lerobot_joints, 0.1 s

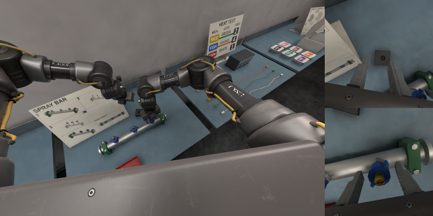R joints 79 -3 -107 85 -73 -9 156, 449 15 102, 0 0 -100, 39 -92 0, 59. L joints 95 23 -115 110 -58 -27 -21, 557 138 197, 42 -10 -90, -24 -97 0, 34. Torso joints 933. Base. Head -8 57. Camera 119 -10 735, 54 -8 -84, -14 -99 0
{"right_j1.pos": 79.1, "right_j2.pos": -3.5, "right_j3.pos": -106.7, "right_j4.pos": 85.2, "right_j5.pos": -73.0, "right_j6.pos": -9.4, "right_j7.pos": 155.6, "right_grip.pos": 53, "left_j1.pos": 95.1, "left_j2.pos": 22.8, "left_j3.pos": -115.5, "left_j4.pos": 109.7, "left_j5.pos": -57.5, "left_j6.pos": -27.4, "left_j7.pos": -21.2, "left_grip.pos": 31, "t1.pos": 932.6, "forward.pos": 0.0, "left.pos": 0.0, "turn_left.pos": 0.0, "pan.pos": -8.0, "tilt.pos": 56.9}

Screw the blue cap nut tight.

{"right_j1.pos": 79.3, "right_j2.pos": -3.5, "right_j3.pos": -107.0, "right_j4.pos": 85.0, "right_j5.pos": -72.8, "right_j6.pos": -9.2, "right_j7.pos": 153.6, "right_grip.pos": 53, "left_j1.pos": 95.1, "left_j2.pos": 22.8, "left_j3.pos": -115.5, "left_j4.pos": 109.7, "left_j5.pos": -57.5, "left_j6.pos": -27.4, "left_j7.pos": -21.2, "left_grip.pos": 31, "t1.pos": 932.5, "forward.pos": 0.2, "left.pos": 0.0, "turn_left.pos": 0.0, "pan.pos": -8.0, "tilt.pos": 56.9}
